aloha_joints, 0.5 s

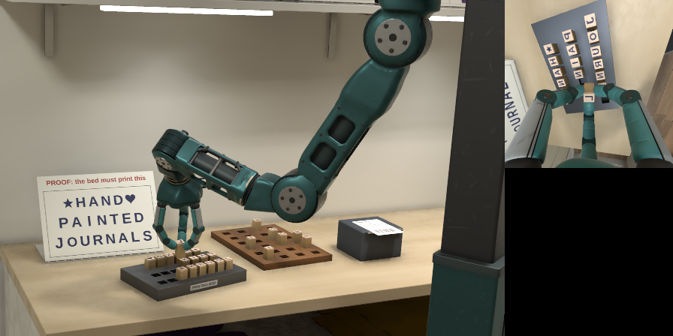R joints -16 22 88 -47 -93 -115, 531 21 100, 6 -13 -99, -50 85 -14, 17, tips 0 -17 152, 15 9 152, -14 8 152. Torso joints 751. Base. Camera -545 1348 649, 55 -81 -22, -82 -57 5
[-0.272, 0.380, 1.542, -0.813, -1.631, -2.013, 0.12, 0.000, -0.017, 0.152, 0.015, 0.009, 0.152, -0.014, 0.008, 0.152, 0.751, 0.000, 0.000, 0.000]

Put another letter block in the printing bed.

[-0.371, 0.327, 1.587, -0.793, -1.557, -2.118, 0.02, 0.000, -0.011, 0.150, 0.008, 0.004, 0.149, -0.008, 0.004, 0.148, 0.751, 0.000, 0.000, 0.000]
